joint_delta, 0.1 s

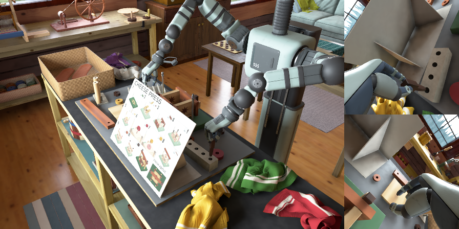R joints 148 36 7 109 20 3 -29, 542 -327 994, 2 -1 -100, 100 -6 2, 12, tips 12 22 104, 13 56 106, 5 37 62, -8 34 55. L joints 117 39 57 102 42 6 -51, 566 152 970, 0 0 -100, -92 40 0, 3, tips 13 -27 104, 13 -48 106, 5 -37 55, -8 -34 50. Torso joints 736. Base. Camera 1167 745 1633, -48 -68 -55, -82 58 0

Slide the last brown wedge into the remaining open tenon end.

R499499501500500501501499t501501500i500500500m500500499r500500500 L517499529513537488516497t502484494i503516493m500500499r500500499 B500500500
